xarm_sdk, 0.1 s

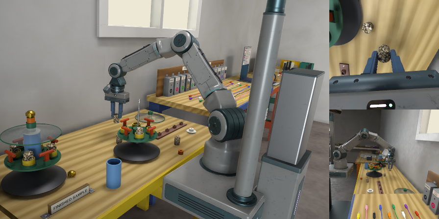R 651 -35 124, 1 0 -100, 95 31 1, 27. Base. Camera -296 884 570, 56 -78 -29, -80 -60 7
arm.set_servo_cartesian([650.5, -34.6, 124.4, 179.5, 0.2, 107.8])
arm.set_gripper_position(208)
base.move(0.0, 0.0, 0.0)

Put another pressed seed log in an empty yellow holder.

arm.set_servo_cartesian([593.0, -49.0, 157.0, 179.8, 0.0, 107.8])
arm.set_gripper_position(184)
base.move(0.1, 0.0, 0.0)
